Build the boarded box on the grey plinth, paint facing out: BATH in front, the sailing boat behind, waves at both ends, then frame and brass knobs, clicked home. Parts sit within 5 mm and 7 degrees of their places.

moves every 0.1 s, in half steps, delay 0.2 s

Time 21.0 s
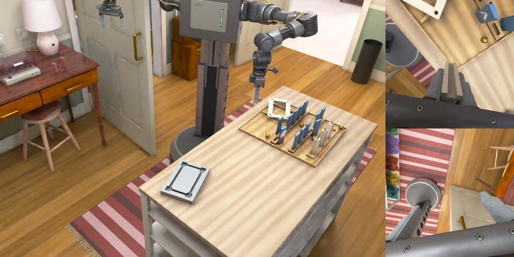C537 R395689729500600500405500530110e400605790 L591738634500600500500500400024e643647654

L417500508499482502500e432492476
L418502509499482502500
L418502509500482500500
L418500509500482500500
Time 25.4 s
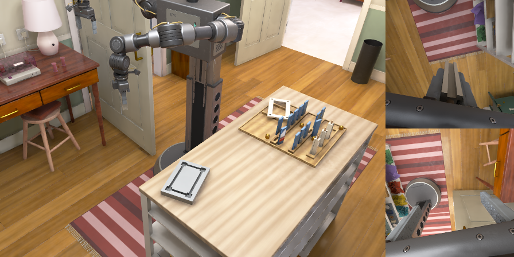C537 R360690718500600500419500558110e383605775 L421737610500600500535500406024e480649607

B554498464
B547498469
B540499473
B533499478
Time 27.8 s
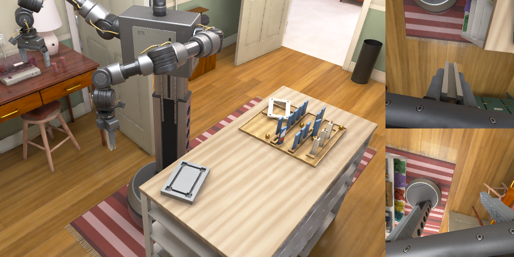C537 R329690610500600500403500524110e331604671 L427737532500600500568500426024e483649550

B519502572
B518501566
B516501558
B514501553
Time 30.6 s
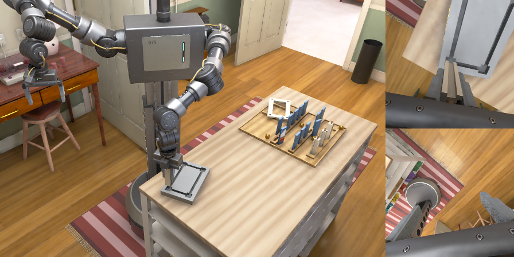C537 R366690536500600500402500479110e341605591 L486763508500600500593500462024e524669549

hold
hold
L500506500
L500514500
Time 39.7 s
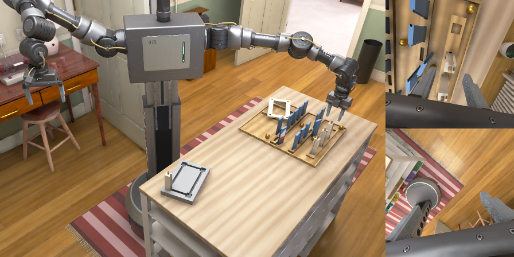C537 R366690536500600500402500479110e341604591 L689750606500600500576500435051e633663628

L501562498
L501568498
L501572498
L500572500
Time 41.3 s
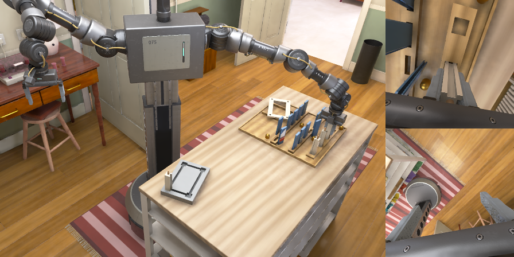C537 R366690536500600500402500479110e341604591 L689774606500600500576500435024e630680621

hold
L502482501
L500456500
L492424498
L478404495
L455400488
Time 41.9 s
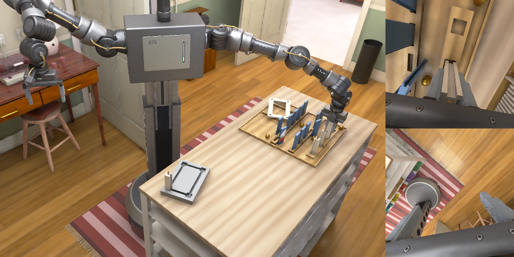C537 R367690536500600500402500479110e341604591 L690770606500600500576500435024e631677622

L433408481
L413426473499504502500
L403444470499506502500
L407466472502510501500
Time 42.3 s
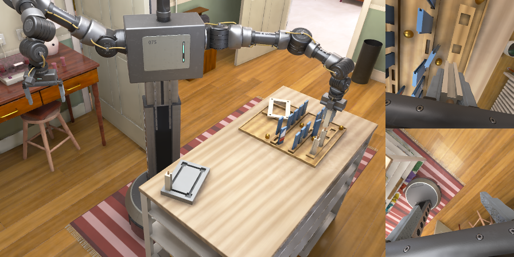C537 R366690536500600500402500479110e341604591 L682751603501600500576500435024e634663637

L415478474502512501500
L415488472501514503500
Re502500501 L404492468499518502500e499492511
L391496466499524502500
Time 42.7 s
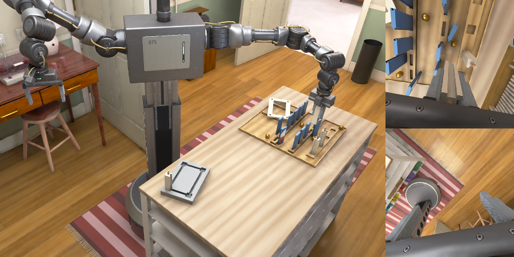C537 R366690536500600500402500479110e341604591 L662741597501600500571500429024e634661648

L377500463499528502500
L376506465502528501500
L381510465501526503500
L383514461501526503500e500476448
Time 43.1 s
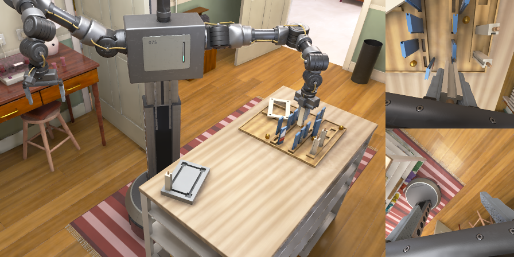C537 R366689536500600500402500479110e341605591 L641740591501600500558499419024e634660649

L383516464501526503500e497472433
L382518463501528503500e494472420
L381518465501528503500e490476411
L381518465501526503500e484478401
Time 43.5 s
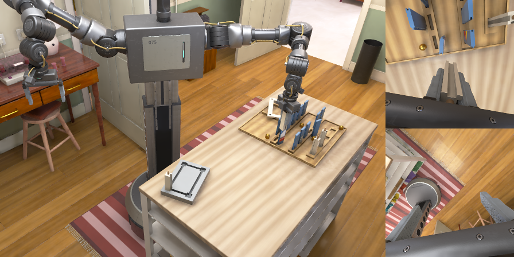C537 R366689536500600500402500479110e341604591 L621742584501600500544499410024e634656639

L381518465501526503500e476480390
L381520465501528503500e465484380
L382518463499528502500
L382518463499526502500
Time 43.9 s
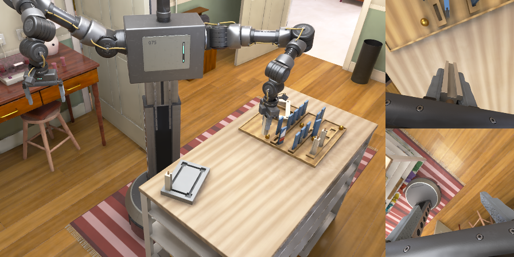C537 R366690536500600500402500479110e341605591 L598745577501600500527500404024e631651620

L382518463501526503500
L384518467502526501500e426502378
L382518466500528500500e414498379
L385516465500528500500
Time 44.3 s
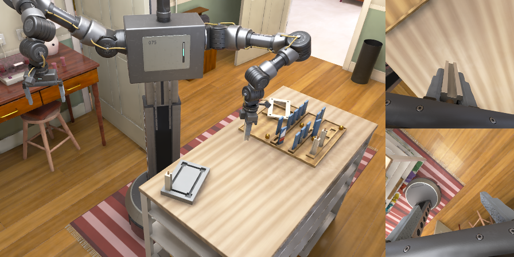C537 R366690536500600500402500479110e341605591 L572748569500600500506500400024e621650595

L383516464499528502500
L385516465499526502500
L387516466499526502500e392508421
L387516466500526500500
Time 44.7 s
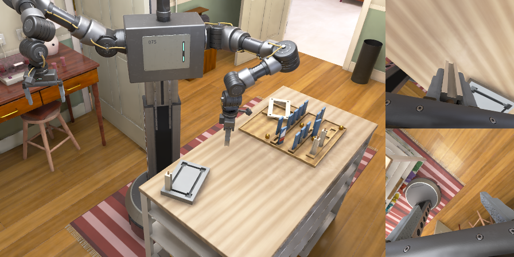C537 R366690536500600500402500479110e341604591 L551751563501600500489500401024e602652572

L388516464500524500500
L388516464500522500500
L387522466499518502500
L393528467499514502500
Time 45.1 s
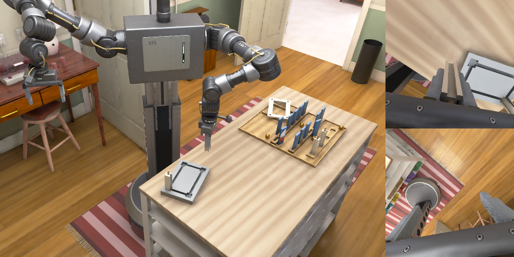C537 R366689536500600500402500479110e341605591 L528754555501600500471500404024e580654557

L409538471e405528475
L431546477
L459550488
L484544496
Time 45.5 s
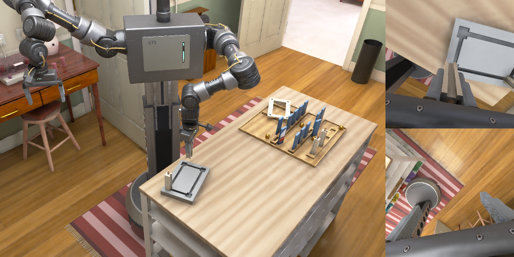C537 R366689536500600500402500479110e341605591 L505760548500600501462501407024e559660550

L498526499
hold
hold
L500502500
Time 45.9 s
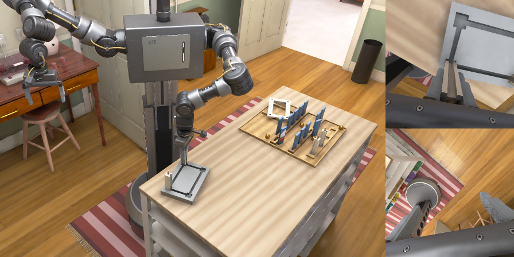C537 R366690536500600500402500479110e341604591 L502767547500600500462500407024e553666549

hold
L500504500
L502508501500502500500
L502510501
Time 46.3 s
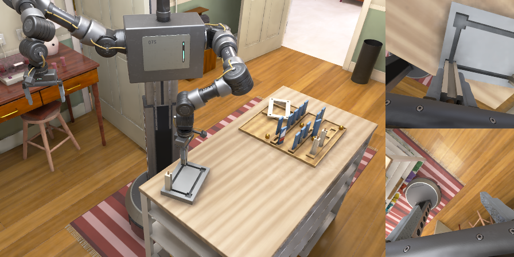C537 R366690536500600500402500479110e341604591 L501767547500600500462500407024e553666549

L502512501
L502514501
L500516500
L500514500
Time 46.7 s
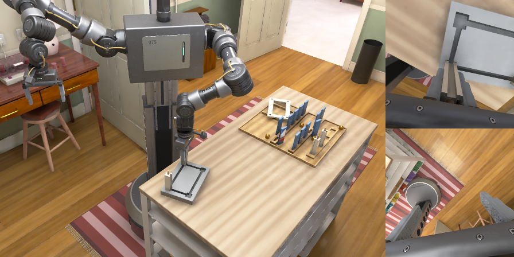C537 R366690536500600500402500479110e341604591 L502769547500600500461500408024e553667549

hold
L502508501
hold
hold
L502516501
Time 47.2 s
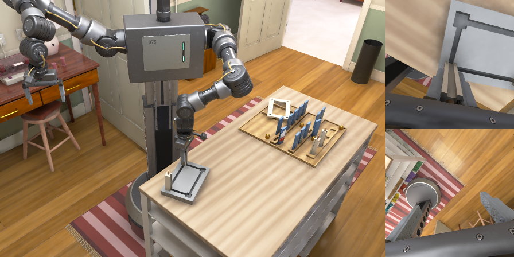C537 R366690536500600500402500479110e341604591 L502770547500600500461500408024e553669549

L502524501
L502530501
L501530498
L501532498
L503540499
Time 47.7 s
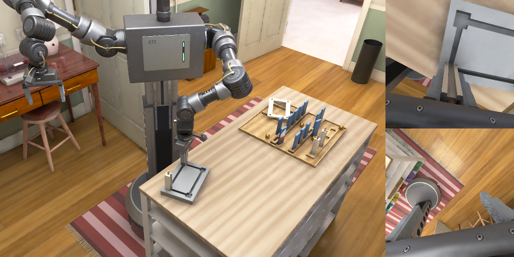C537 R366690536500600500402500479110e341604591 L502773547500600500461500408024e553671549

hold
L503542499
hold
hold
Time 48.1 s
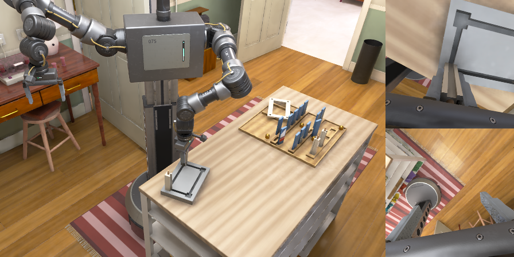C537 R366689537500600500402500479110e341604591 L502773547500600500461500408024e553671549

L503532499
L503522499
L503514499
L503508499
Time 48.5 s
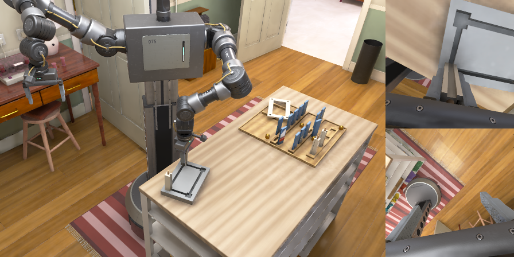C537 R366690537500600500402500479110e341605591 L502773547500600500461500408024e553671549

L503506499
L501504498500500500527
hold
hold
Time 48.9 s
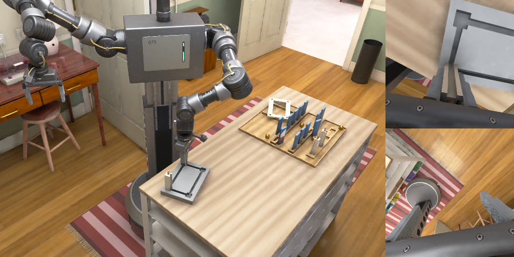C537 R366690536500600500402500479110e341605591 L502773547500600500461500408024e553671549

hold
hold
L501502503
hold
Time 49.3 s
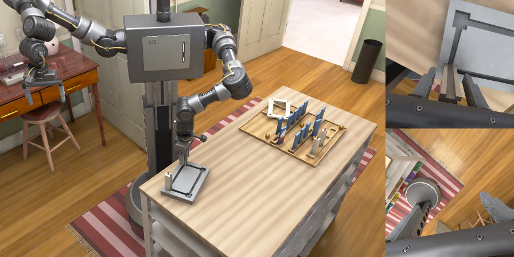C537 R366689536500600500402500479110e341604591 L502773547500600500461500408051e553671549

hold
L500500500
L500482500e501478498
L500458500e504456497
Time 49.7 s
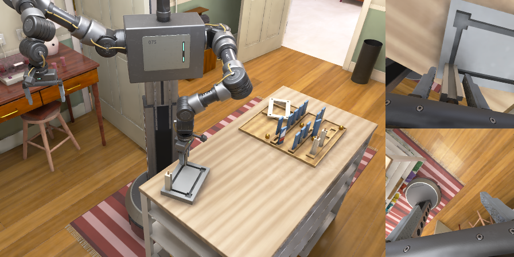C537 R366689536500600500402500479110e341604591 L502773547500600500461500408051e553671549

L500426500
L504404500
L521402504
L544418511500498500500
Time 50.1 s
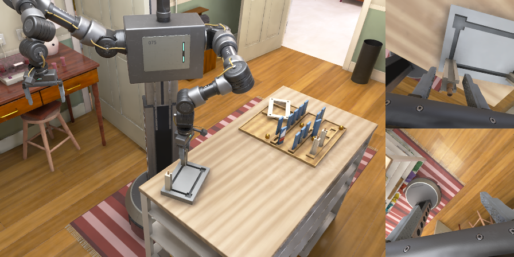C537 R366690536500600500402500479110e341605591 L502762547500600500461500408051e554664549

L576442519500494500500
L602464526502490501500e595458534
L616484529502484501500
L618498530503480499500
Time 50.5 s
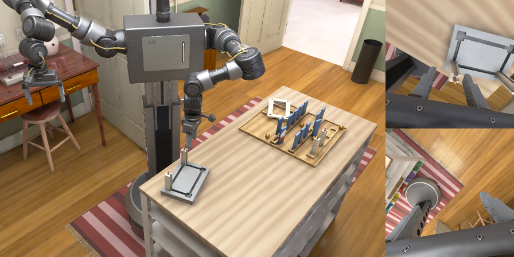C537 R366690536500600500402500479110e341605591 L510747549500600499463499407051e563651551

L618504530501474498500
L618506530500470500500
L618506530500470500500
L619506531500470500500e601498584
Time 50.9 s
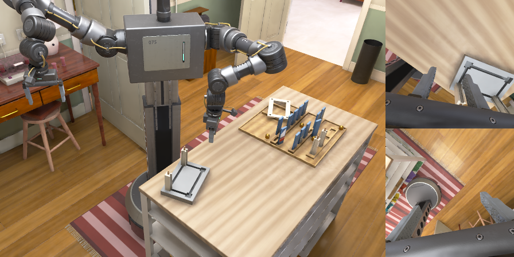C537 R366690536500600500402500479110e341604591 L536745555500600500478500402051e586648561

L619506531501470498500
L618506530500468500500
L616506529500468500500
L618508530501468498500
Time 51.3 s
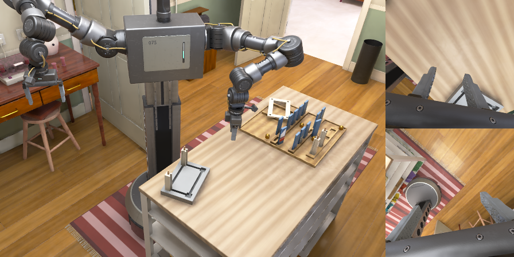C537 R366689536500600500402500479110e341605591 L560746561500600500500500400051e607648577

L618506530501470498500e563504605
L616506529500470500500e555504607
L616506529500468500500e545508605
L618506530501468498500
